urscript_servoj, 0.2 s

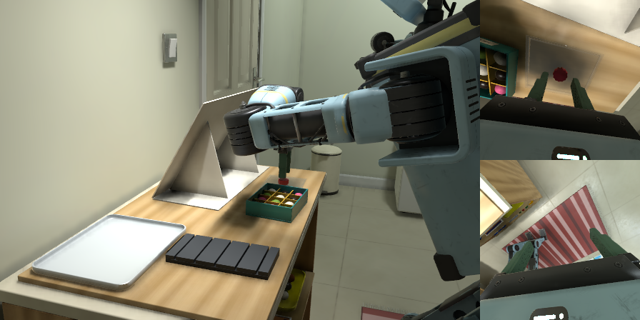R joints 148 83 -103 112 -81 104 -150, 402 -459 215, -1 -1 -100, 0 -100 1, 110. L joints 104 7 -80 88 75 -97 100, 483 -27 60, 0 0 -100, 37 -93 0, 45. Torso joints 387. Base. Camera -160 991 423, 60 -75 -27, -78 -63 2
servoj([2.5750, 1.4550, -1.7893, 1.9582, -1.4088, 1.8211, -2.6251]) # right
rq_move(0) # right
servoj([1.8100, 0.1295, -1.3993, 1.5299, 1.3085, -1.6955, 1.7382]) # left
rq_move(150) # left
set_torso([0.387])
set_base([0.000, 0.000, 0.0000])

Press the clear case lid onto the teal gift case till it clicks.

servoj([1.7984, 0.1369, -1.4232, 1.5208, 1.3026, -1.6590, 1.7281]) # left
set_base([0.000, 0.000, 0.0001])
